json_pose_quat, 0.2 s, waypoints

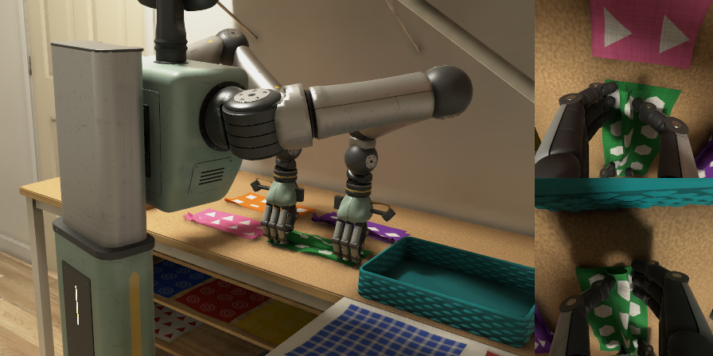R 433 -194 799, -3 0 -100, -98 -22 3, 23, tips 0 -21 145, 23 19 147, 0 19 146, -23 20 146. L 385 -3 799, -2 0 -100, 98 22 -2, 24, tips 0 21 145, 23 -18 146, 0 -20 146, -23 -19 146. Base. Camera -649 -1022 1373, 66 69 -28, 73 -69 3
{"right": {"position": [0.433, -0.194, 0.799], "rotation": [0.009, 0.780, -0.626, -0.009], "gripper": 0.023, "thumb": [0.000, -0.021, 0.145], "index": [0.023, 0.019, 0.147], "middle": [0.000, 0.019, 0.146], "ring": [-0.023, 0.020, 0.146]}, "left": {"position": [0.385, -0.003, 0.799], "rotation": [0.007, -0.626, -0.780, 0.007], "gripper": 0.024, "thumb": [0.000, 0.021, 0.145], "index": [0.023, -0.018, 0.146], "middle": [0.000, -0.020, 0.146], "ring": [-0.023, -0.019, 0.146]}, "base": [0.000, 0.000, 0.000]}

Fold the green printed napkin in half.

{"right": {"position": [0.433, -0.194, 0.797], "rotation": [0.010, 0.780, -0.625, -0.009], "gripper": 0.024, "thumb": [0.000, -0.022, 0.145], "index": [0.023, 0.020, 0.147], "middle": [0.000, 0.020, 0.147], "ring": [-0.023, 0.019, 0.147]}, "left": {"position": [0.384, -0.003, 0.797], "rotation": [0.008, -0.626, -0.780, 0.009], "gripper": 0.025, "thumb": [0.000, 0.022, 0.145], "index": [0.023, -0.023, 0.147], "middle": [0.000, -0.021, 0.146], "ring": [-0.023, -0.020, 0.146]}}
